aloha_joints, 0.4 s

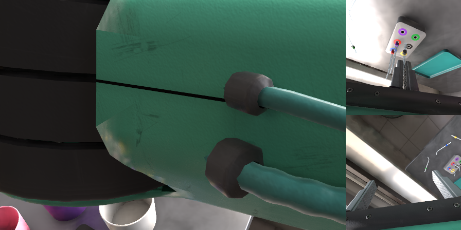R joints 110 10 -90 82 109 -97 73, 576 45 381, 0 0 -100, 0 100 0, 110. L joints 99 55 -121 91 87 -37 14, 705 348 103, 45 -21 -87, 43 90 0, 3. Torso joints 696. Camera 208 569 479, 76 -22 -62, -35 -93 -10
[1.725, 0.952, -2.108, 1.593, 1.525, -0.644, 0.237, 0.03, 1.922, 0.179, -1.564, 1.424, 1.902, -1.687, 1.266, 1.00, 0.696]

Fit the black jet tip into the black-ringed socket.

[1.694, 0.916, -2.084, 1.517, 1.570, -0.642, 0.182, 0.00, 1.923, 0.179, -1.563, 1.426, 1.902, -1.687, 1.268, 1.00, 0.696]
